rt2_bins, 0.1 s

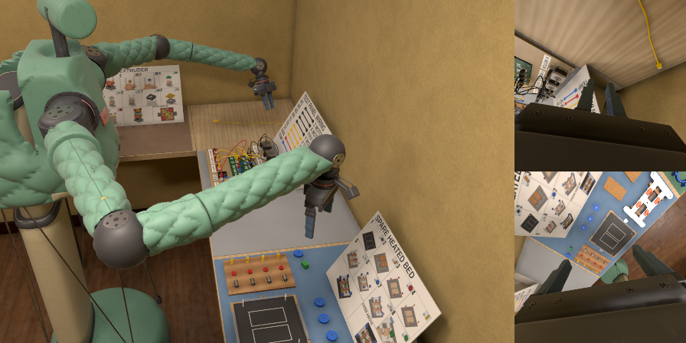R 729 -595 434, 0 0 -100, -65 -76 0, 110. L 865 632 143, 21 -42 -88, 89 46 0, 22. Base. Camera 379 -1513 1246, 16 81 -56, 98 -18 2

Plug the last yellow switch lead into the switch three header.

0 128 128 128 128 128 128 0 139 134 122 117 120 152 205 128 128 128
